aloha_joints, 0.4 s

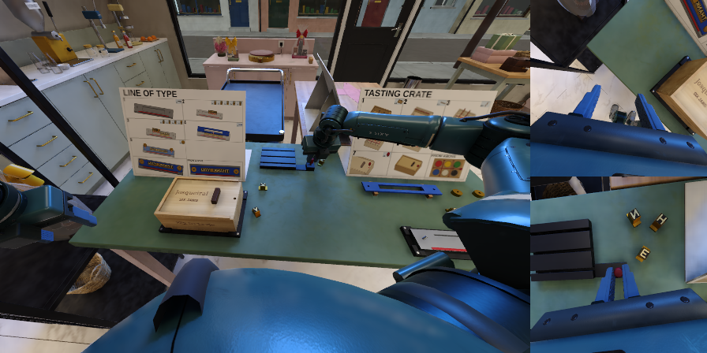R joints 82 63 -93 99 -113 68 56, 527 -355 51, 35 -9 -93, -24 -97 0, 14. L joints 67 72 -59 131 -106 94 65, 397 292 149, 31 6 -95, 17 -99 0, 62. Torso joints 407. Base. Head -19 46. Camera 106 -26 476, 66 -23 -72, -32 -95 0
[1.175, 1.252, -1.036, 2.290, -1.854, 1.643, 1.137, 0.56, 1.426, 1.104, -1.626, 1.736, -1.977, 1.178, 0.974, 0.13, 0.407, 0.000, 0.000, 0.000, -0.329, 0.799]

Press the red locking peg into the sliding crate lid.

[1.175, 1.252, -1.036, 2.289, -1.854, 1.643, 1.137, 0.56, 1.521, 1.091, -1.557, 1.857, -1.914, 1.343, 1.006, 0.00, 0.407, 0.000, 0.000, 0.000, -0.329, 0.799]
